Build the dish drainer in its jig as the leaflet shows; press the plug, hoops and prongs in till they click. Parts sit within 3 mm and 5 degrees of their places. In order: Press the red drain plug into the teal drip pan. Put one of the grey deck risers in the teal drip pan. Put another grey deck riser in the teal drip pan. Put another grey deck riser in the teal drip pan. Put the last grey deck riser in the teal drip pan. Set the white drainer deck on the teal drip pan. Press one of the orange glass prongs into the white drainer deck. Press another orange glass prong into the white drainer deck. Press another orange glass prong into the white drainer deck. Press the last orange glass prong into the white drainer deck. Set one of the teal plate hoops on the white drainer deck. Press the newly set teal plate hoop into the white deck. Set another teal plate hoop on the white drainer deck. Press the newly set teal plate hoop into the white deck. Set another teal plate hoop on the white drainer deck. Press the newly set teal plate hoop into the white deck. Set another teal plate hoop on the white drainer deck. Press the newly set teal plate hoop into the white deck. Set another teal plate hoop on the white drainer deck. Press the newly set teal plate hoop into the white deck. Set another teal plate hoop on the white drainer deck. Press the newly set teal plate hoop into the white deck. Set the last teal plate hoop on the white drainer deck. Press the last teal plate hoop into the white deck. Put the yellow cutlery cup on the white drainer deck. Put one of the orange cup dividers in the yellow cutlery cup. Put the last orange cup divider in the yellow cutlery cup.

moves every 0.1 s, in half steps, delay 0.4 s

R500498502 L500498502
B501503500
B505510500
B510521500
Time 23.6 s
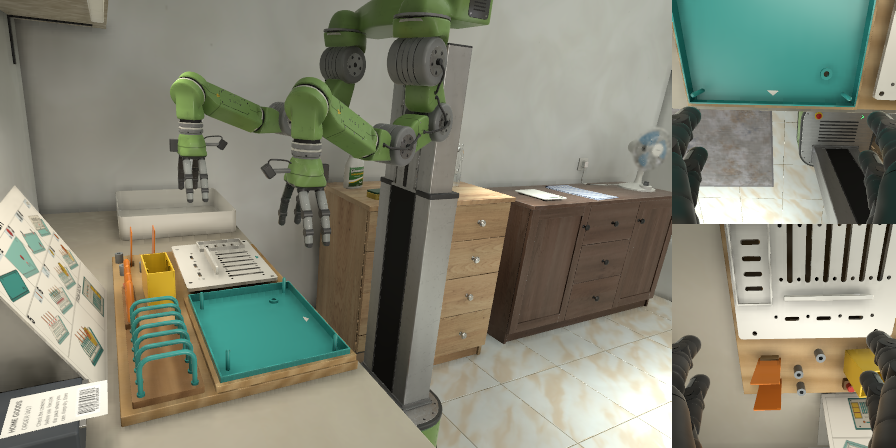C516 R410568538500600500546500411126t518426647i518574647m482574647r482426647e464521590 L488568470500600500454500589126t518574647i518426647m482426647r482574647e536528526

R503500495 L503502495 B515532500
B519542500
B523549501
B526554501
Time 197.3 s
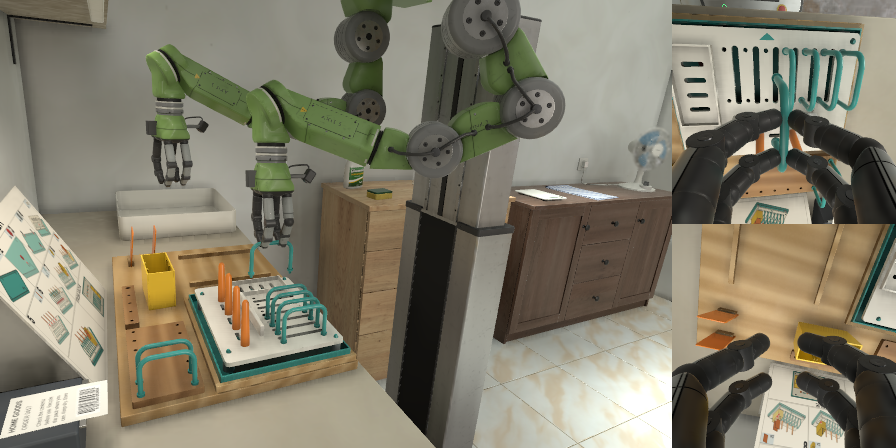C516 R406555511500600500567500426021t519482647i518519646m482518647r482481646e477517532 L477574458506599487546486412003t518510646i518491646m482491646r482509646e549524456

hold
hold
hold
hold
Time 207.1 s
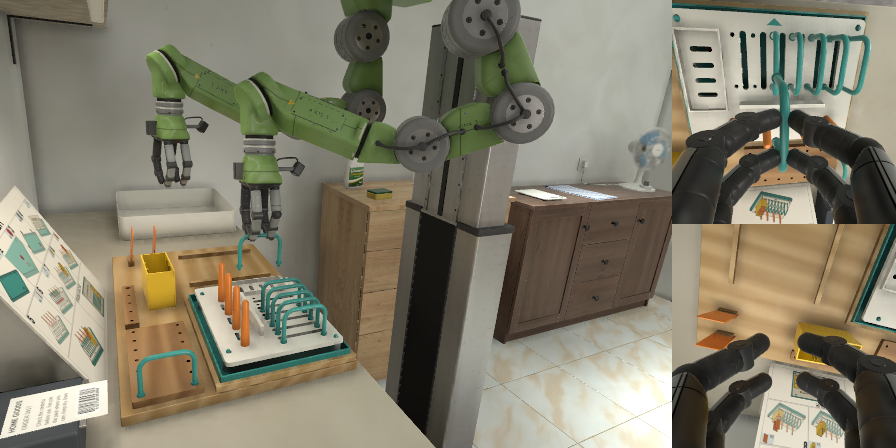C516 R406555511500600500567500426021t519482647i518519646m482518647r482481646e477517532 L470568458505599487546486412003t518509646i518491646m482491646r482509646e542520457

L502528502
hold
hold
L504498499
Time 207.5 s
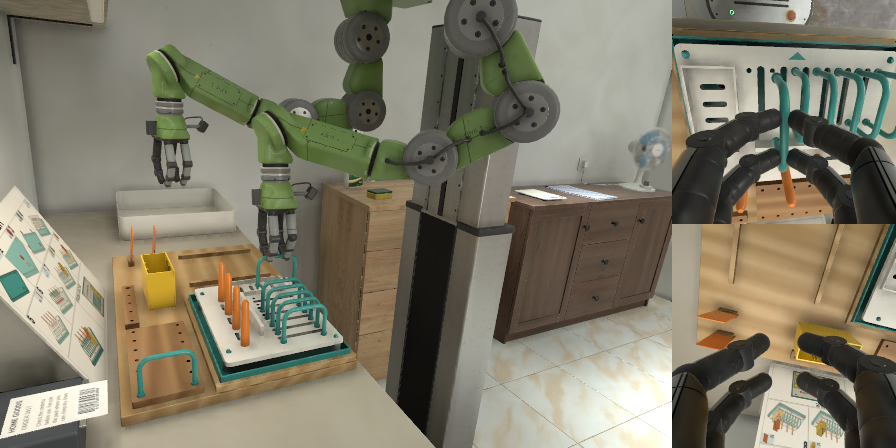C516 R406555511500600500567500426021t519482647i518519646m482518647r482481646e477517532 L475584467506599487546486412003t518509646i518491646m482491646r482509646e547527458

L504500499
L502510500
L502520502500502498500
L502524502
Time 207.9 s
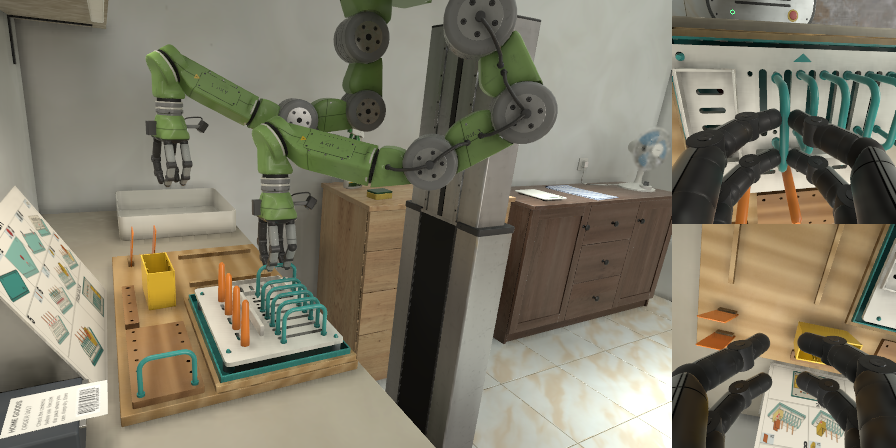C516 R406555511500600500567500426021t519482647i518519646m482518647r482481646e477517532 L475587467506599488546486412003t518509646i518491646m482491646r482509646e547527458

L502522500
L502514500
hold
hold
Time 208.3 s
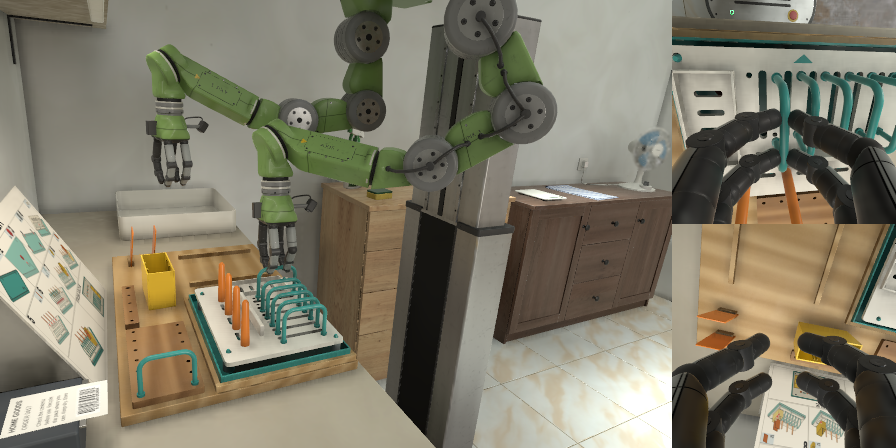C516 R406555511500600500567500426021t519482647i518519646m482518647r482481646e477517532 L475590467507599488545486412003t518509646i518491646m482491646r482509646e546529458

hold
L502498500t500494498i500508497m500508497r500492497
Lt500500499i500501500m500501500r500499500
L502496500t500501500i500499500m500499500r500501500
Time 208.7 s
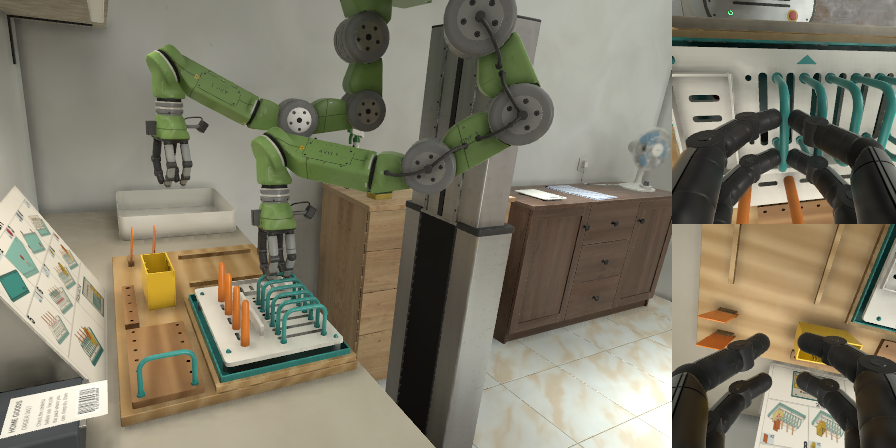C516 R406555511500600500567500426021t519482647i518519646m482518647r482481646e477517532 L475592467507599488545486412003t518509646i518491646m482491646r482509646e546529458

Lt500501500i500499500m500499500r500501500
Lt500502500i500498500m500498500r500502500
L504500499t500503500i500497500m500498500r500503500
Li500497499m500497499
hold
Lt500501500i500498500m500498500r500502500
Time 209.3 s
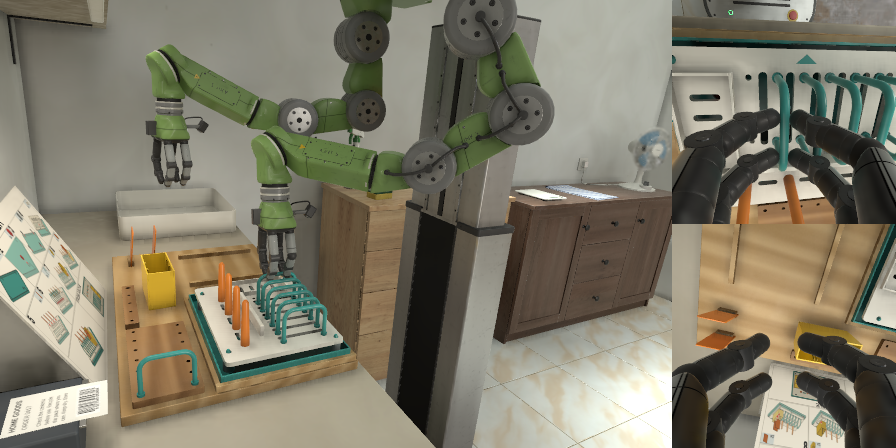C516 R406555511500600500567500426021t519482647i518519646m482518647r482481646e477517532 L475592467507599488545486412007t518512647i518489647m482489647r482512647e546529458

hold
L502498500
L502488502
L503478504t500497500i500503500m500502500r500497500
L504482501507500503500t500495500i500505500m500505500r500494500
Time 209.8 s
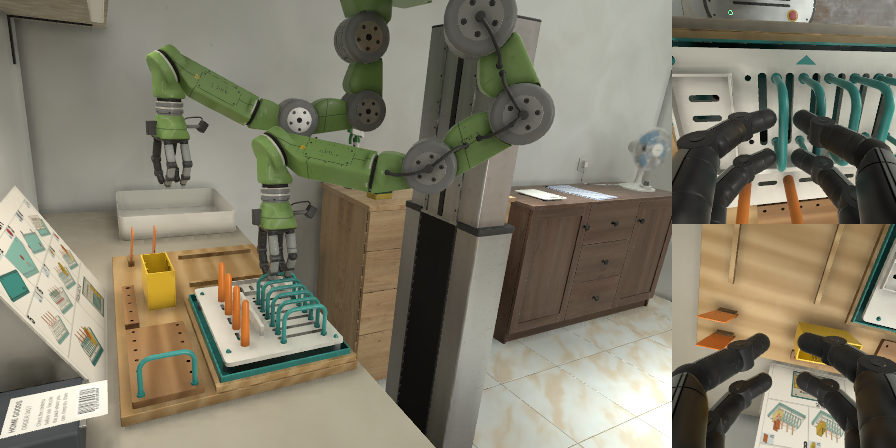C516 R406555511500600500567500426021t519482647i518519646m482518647r482481646e477517532 L475592467507599488545486412013t518515647i518486646m482486646r482515647e547529458

L504494497511500506500t500495500i500505500
L503500495514500508500t500495500i500505500m500505500r500494500
L506500497514500508500t500495500i500505500m500505500r500494500
L504498497511500506500t500495500i500505500m500505500r500494500
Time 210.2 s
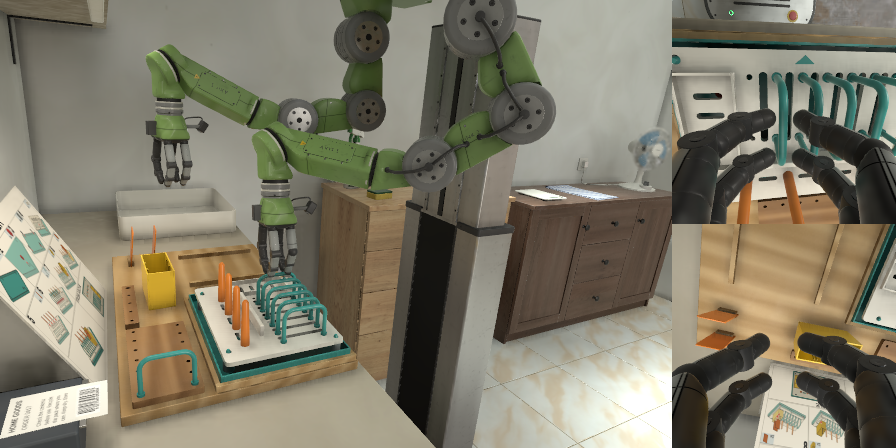C516 R406555511500600500567500426021t519482647i518519646m482518647r482481646e477517532 L476589468506599489545488412009t518512647i518487647m482487646r482513647e547528458

L504500497507500505500t500498500i500502500m500503500r500498499
L502508500t500493497i500510496m500510496r500489495
L502518500t500491496i500514494m500513494r500486494
L502522500t500490495i500515493m500514493r500485493
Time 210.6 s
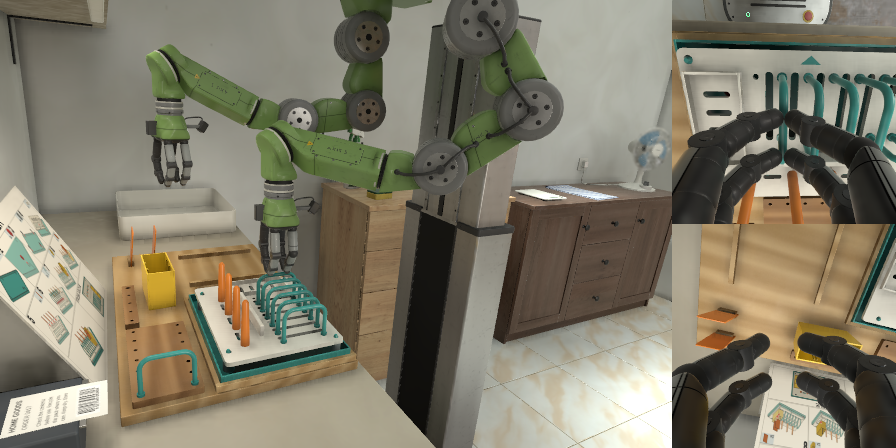C516 R406555511500600500567500426021t519482647i518519646m482518647r482481646e477517532 L476589467501600498545498411000t518506647i518492647m482492647r482507647e551529456

L506526499t500495498i500509496m500508496r500491496
L506526499
L506524499502500498500
Lm500508497
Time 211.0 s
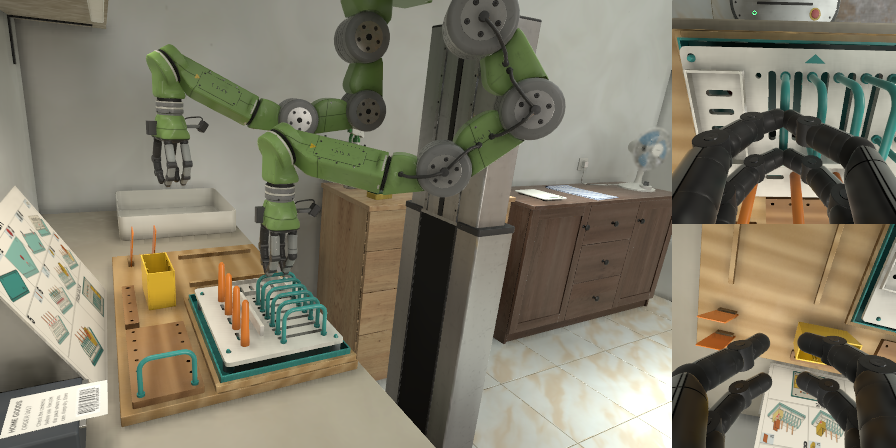C516 R406555511500600500567500426021t519482647i518519646m482518647r482481646e477517532 L475590467499600500545500411000t518504646i518494646m482494646r482505647e552530456

hold
L506524499
hold
L506520499
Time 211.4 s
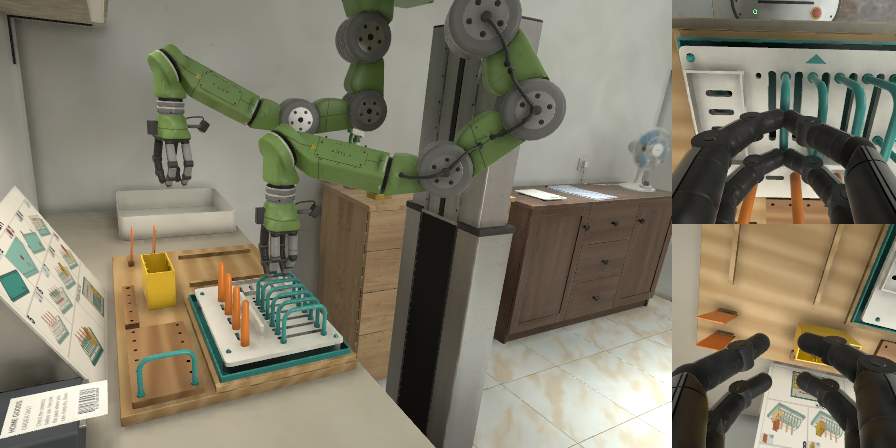C516 R407555511500600500567500426021t519482647i518519646m482518647r482481646e476517532 L475590467499600500545501411000t518504646i518494646m482494646r482506646e552530456

L506500499
L506474497
L510440486e506484499
L519422470i500510496m500509496r500491496e511480496
L535450445t500493496i500512495m500510495r500489495
L545490425t500492496i500513494m500512494r500488494
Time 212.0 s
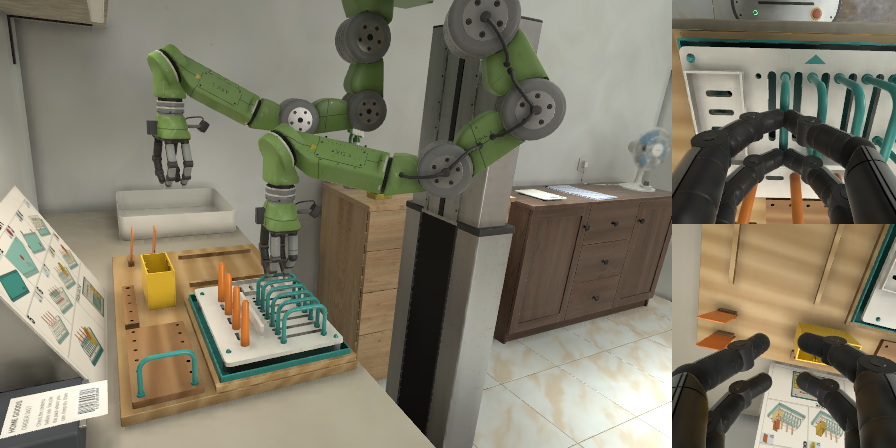C516 R406556511500600500567500426021t519482647i518519646m482518647r482481646e476517532 L476590467500600500545501411000t518505646i518494646m482494646r482504646e552529456

L544522419t500491496i500514494m500513494r500486494
L538538428t500490495i500515493m500515493r500485493
L524546455t500489495i500516492m500516492r500484492
L511544482t500495498i500507497m500507497r500493497
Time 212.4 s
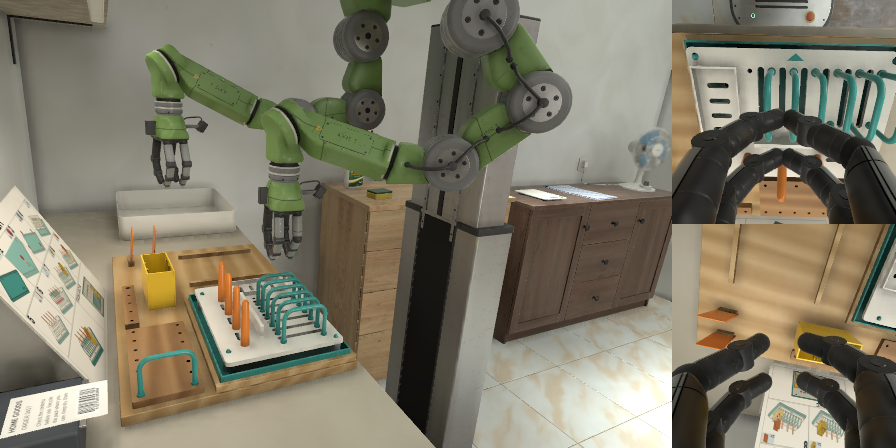C516 R406555511500600500567500426021t519482647i518519646m482518647r482481646e477517532 L479579461499600501545501411000t518505647i518494647m482494646r482505646e556527455

L504532497t500497499i500504498m500504498r500496498
L502522500t500498498
L502516500
L502516502i500504498m500504498
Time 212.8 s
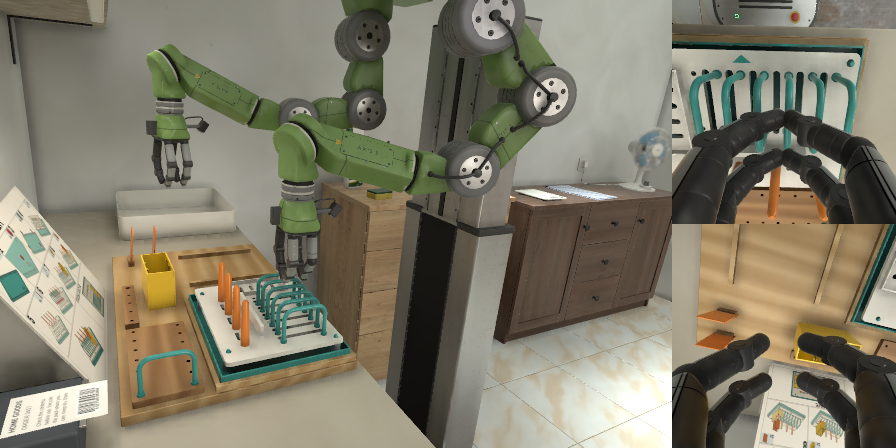C516 R406555511500600500567500426021t519482647i518519646m482518647r482481646e477517532 L486585447500600501545501411000t518505646i518494646m482494646r482505646e563530456

L504522501t500496498i500507497m500507497r500492496
L504528499t500495498i500508497m500507497
hold
Lr500490497
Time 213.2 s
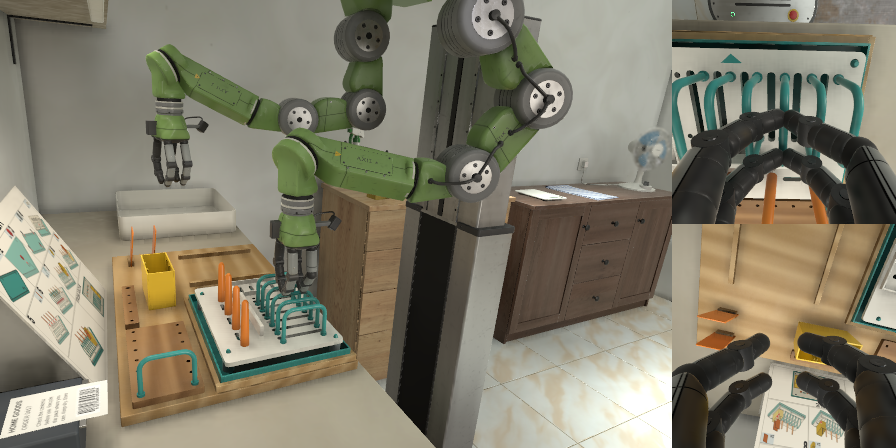C516 R406555511500600500567500426021t519482647i518519646m482518647r482481646e477517532 L486590447499600500545501411000t518505646i518494646m482494646r482505646e563531456

hold
hold
L506498499
L504466497
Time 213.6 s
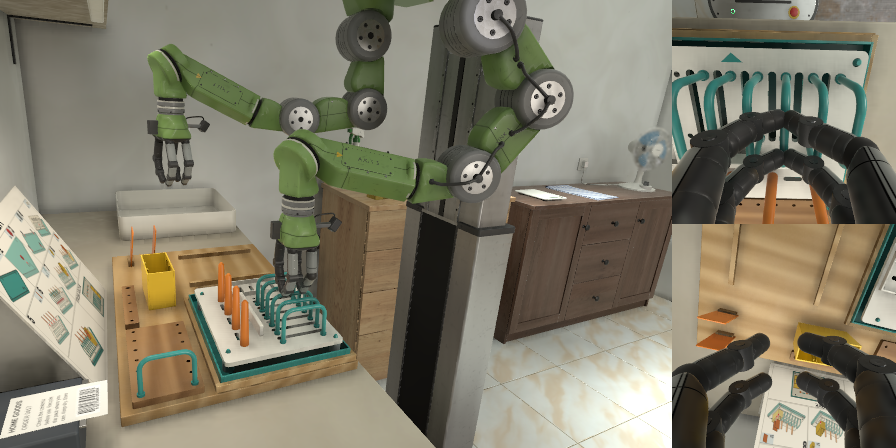C516 R407555511500600500567500426021t519482647i518519646m482518647r482481646e477517532 L486591447499600500545501411000t518505645i518494645m482494645r482506646e563532456

L490428488500500498500t500495499i500509497m500508497
L475406472498500498500i500508497
L456430449495500497500t500498499i500504498m500504498r500496497
L436466430493500497500t500505500i500497499m500497500r500504499
